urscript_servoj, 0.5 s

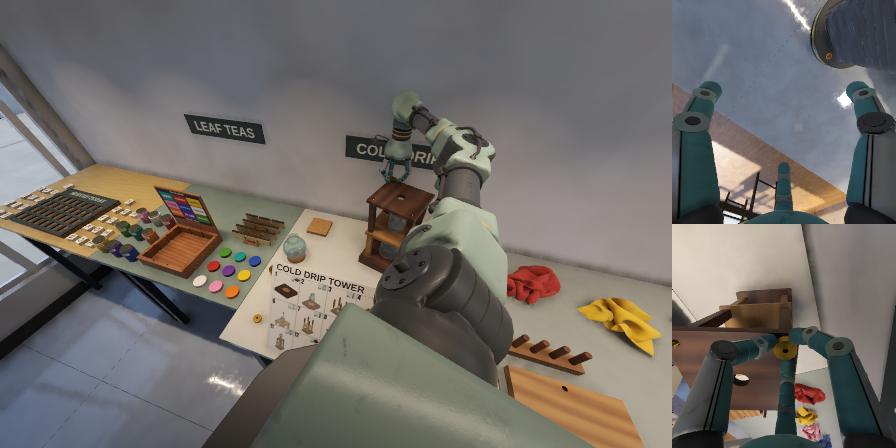R joints 39 87 -30 51 122 -118 125, 284 -776 335, 0 0 -100, -55 -84 0, 24, tips 0 -18 146, 20 3 146, -15 15 147. L joints 110 26 68 127 33 109 79, 94 538 451, 0 0 -100, 0 -100 0, 142, tips 0 82 147, 71 -41 147, -71 -41 147. Torso joints 494. Base. Head -57 43. Camera 70 -70 774, 40 -61 -69, -84 -55 0
servoj([0.6834, 1.5178, -0.5154, 0.8817, 2.1280, -2.0631, 2.1799]) # right
rq_move(212) # right
set_thumb([0.000, -0.018, 0.146]) # right
set_index([0.020, 0.003, 0.146]) # right
set_middle([-0.015, 0.015, 0.147]) # right
servoj([1.9210, 0.4500, 1.1804, 2.2118, 0.5731, 1.8980, 1.3806]) # left
rq_move(0) # left
set_thumb([0.000, 0.082, 0.147]) # left
set_index([0.071, -0.041, 0.147]) # left
set_middle([-0.071, -0.041, 0.147]) # left
set_torso([0.494])
set_base([0.000, 0.000, 0.0000])
set_head([-0.9905, 0.7546])

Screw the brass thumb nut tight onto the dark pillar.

servoj([0.6823, 1.5178, -0.5160, 0.8817, 2.1278, -2.0604, 2.1820]) # right
rq_move(178) # right
set_thumb([0.000, -0.029, 0.147]) # right
set_index([0.026, 0.014, 0.146]) # right
set_middle([-0.027, 0.015, 0.146]) # right
servoj([1.9202, 0.4492, 1.1809, 2.2114, 0.5730, 1.8986, 1.3815]) # left
set_base([0.000, 0.000, 0.0003])
